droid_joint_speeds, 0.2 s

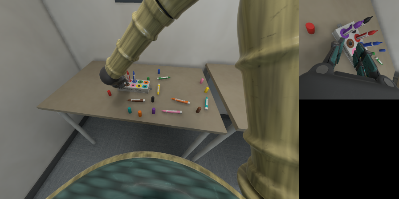R joints 142 -11 53 111 -103 -46 83, 647 272 106, 70 13 -70, 55 -73 41, 35. Torso joints 448. Base. Camera 129 12 518, 68 10 -72, 14 -99 0

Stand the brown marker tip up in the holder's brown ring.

[-0.13, 0.11, 0.16, -0.21, 1.09, -0.34, -1.84, 0.65, 0.005, 0.000, 0.000, 0.00]
